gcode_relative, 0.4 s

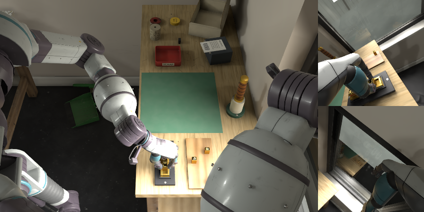R 756 -277 590, 0 0 -100, 100 0 0, 119, tips 21 -14 152, 30 130 154, 6 130 155. L 490 24 52, 2 -1 -100, -100 8 -2, 5, tips 23 -40 153, 25 -74 155, 9 -56 79. Base. Camera 344 -610 1244, 12 61 -78, 98 -18 1

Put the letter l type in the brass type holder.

T2 G91 G1 X0.5 Y-0.5 Z-2.6 A0.0 B0.0 C0.0 S0.0
T2 M100 (thumb) -2.1 10.6 3.7
T2 M100 (index) -1.5 -11.3 4.6
